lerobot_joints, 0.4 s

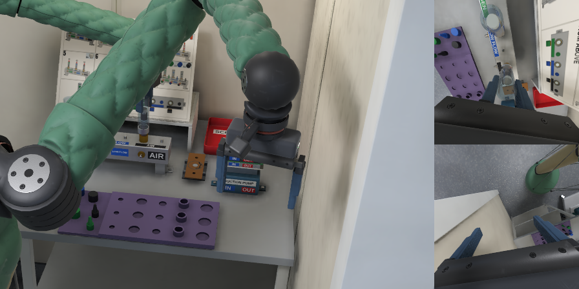R joints 121 14 52 130 49 91 26, 80 -649 565, 0 0 -100, 0 100 0, 110. L joints 104 6 -114 79 109 -71 144, 830 -164 222, 0 0 -100, 97 -23 0, 33. Torso joints 763. Base. Camera -871 -811 1272, 82 20 -54, 28 -96 7
{"right_j1.pos": 121.0, "right_j2.pos": 13.8, "right_j3.pos": 52.5, "right_j4.pos": 129.9, "right_j5.pos": 49.3, "right_j6.pos": 90.6, "right_j7.pos": 26.0, "right_grip.pos": 100, "left_j1.pos": 104.5, "left_j2.pos": 6.0, "left_j3.pos": -113.9, "left_j4.pos": 79.1, "left_j5.pos": 108.8, "left_j6.pos": -71.3, "left_j7.pos": 143.8, "left_grip.pos": 30, "t1.pos": 763.2, "forward.pos": 0.0, "left.pos": 0.0, "turn_left.pos": 0.0}

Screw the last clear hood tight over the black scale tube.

{"right_j1.pos": 121.0, "right_j2.pos": 13.9, "right_j3.pos": 52.5, "right_j4.pos": 129.8, "right_j5.pos": 49.3, "right_j6.pos": 90.6, "right_j7.pos": 25.9, "right_grip.pos": 100, "left_j1.pos": 103.6, "left_j2.pos": 6.0, "left_j3.pos": -113.9, "left_j4.pos": 78.6, "left_j5.pos": 108.7, "left_j6.pos": -71.1, "left_j7.pos": 143.5, "left_grip.pos": 26, "t1.pos": 763.2, "forward.pos": 0.0, "left.pos": 0.0, "turn_left.pos": 0.0}
